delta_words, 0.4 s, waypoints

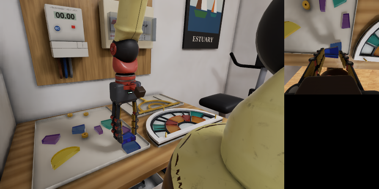R -54 280 458, -1 100 -1, 78 2 62, 52. Base. Camera 361, 0 30 96, 100 0 0

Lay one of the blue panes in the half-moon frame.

R right 131 up 6 away 83 tipaway 1 ccw 1 tipright 1 close 4 B500500500
